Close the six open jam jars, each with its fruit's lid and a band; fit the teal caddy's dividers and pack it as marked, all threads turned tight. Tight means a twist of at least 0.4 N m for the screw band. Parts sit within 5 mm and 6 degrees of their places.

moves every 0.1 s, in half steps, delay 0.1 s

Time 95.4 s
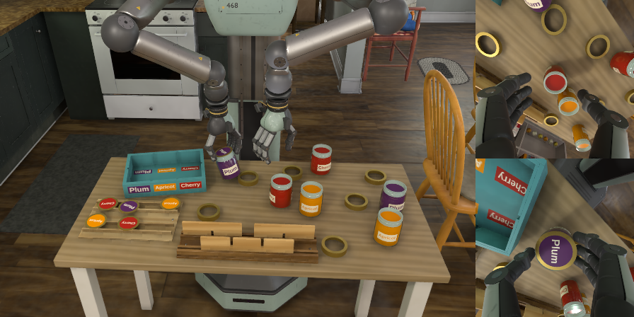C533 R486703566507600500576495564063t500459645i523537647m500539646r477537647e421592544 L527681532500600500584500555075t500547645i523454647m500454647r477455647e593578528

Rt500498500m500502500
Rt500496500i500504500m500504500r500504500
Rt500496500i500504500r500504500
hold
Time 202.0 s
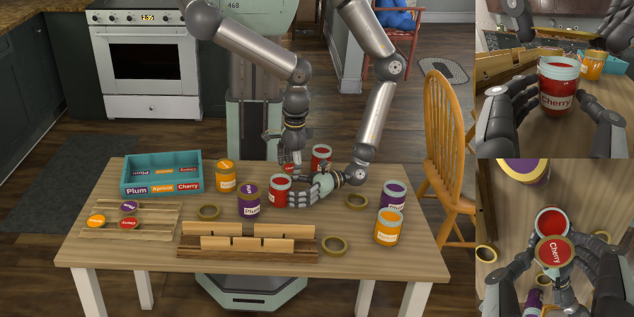C533 R539695530500600504482497598062t500460645i523538647m500539647r477538647e477583540 L539717527404509474473499596060t500544645i523466647m500466647r477467647e620636585

R460530494
R458536494
R472532496
R490522499500498500500m500499500
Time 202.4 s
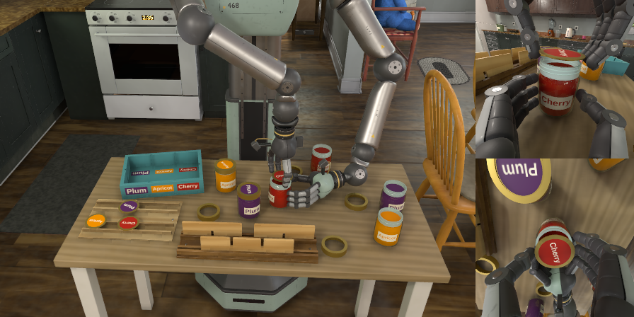C533 R531702528500600504482496598062t500460645i523538647m500539647r477538647e472586539 L539717527404509474473499596060t500544645i523466646m500466647r477467647e620636585

R500510502
R500502504500500500500t500499500m500501500
Ri500501500r500501500
Rt500498500i500502500m500501500r500502500
Rm500502500
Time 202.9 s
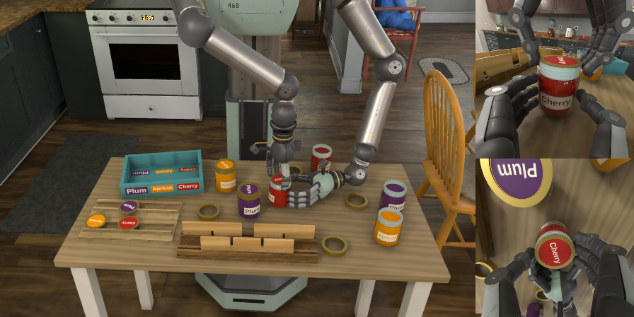C533 R531704528500600504481496598063t500459645i523538647m500540647r477538647e472588539 L539717527404509474473499596060t500544645i523466646m500466647r477467647e620636585

Rt500496500i500504500m500504500r500504500
Rt500496500i500504500r500504500
Ri500504500r500504500
Rt500499500i500501500m500500499r500501500 Li500503500m500504499
R498486502t500497500i500504500m500503500r500504500 Lt500497500i500501500m500502500r500501500
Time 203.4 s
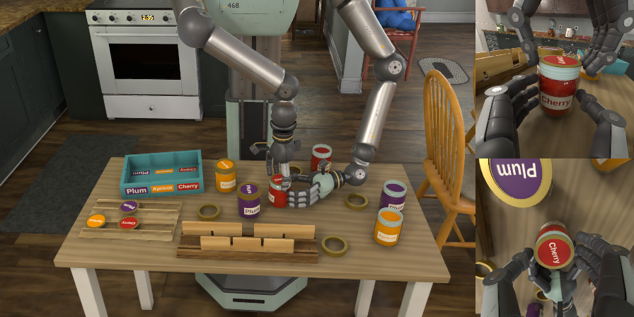C533 R531704528500600504481496598070t500455645i523542647m500543647r477542647e472588539 L539717527404509474473499596060t500544645i523466647m500466647r477467647e620636585

R498470502t500494500i500507500m500506500r500507500 Lt500501500i500499500m500499500r500499500
R478458497500486500500t500493500m500507500r500507500
R450452491500468500500t500495500 Lt500501500i500499500m500499500r500499500
R421462486498450500500 Lt500501500i500499500m500499500r500499500
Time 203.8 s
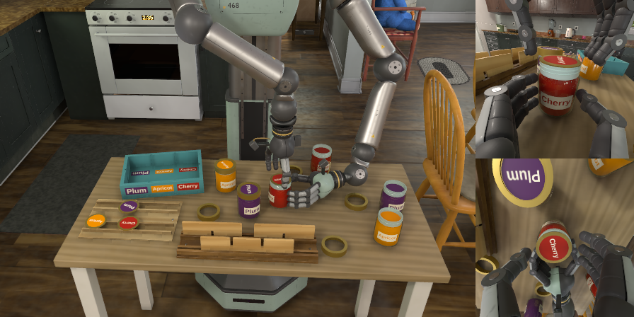C533 R529699528499600504477496597079t500451645i523548647m500548647r477548647e470584538 L540717528404508474473499596062t500545645i523465647m500465647r477466647e620636585

R403480483498436500500 Lt500502500i500498500m500498500r500498500
R397494480500430500500e440452493 Lt500506500i500493500m500493500r500493500
R395498480500430500500e436460494 Lt500509500i500488500m500487500r500487500
R395498480500430502500e426482498 L496498502t500510500i500486500m500486500r500485500
